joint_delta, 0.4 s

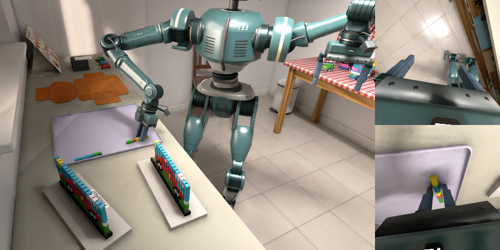R joints 70 59 -109 120 -139 73 -66, 381 -281 20, 27 -21 -94, 61 80 0, 24. L joints -1 116 14 112 119 -91 26, 348 391 361, 0 0 -100, 0 -100 0, 110. Torso joints 389. Base. Camera 1187 164 628, -82 -24 -51, -31 95 4

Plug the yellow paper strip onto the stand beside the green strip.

R504502502504504504498485 B500500500
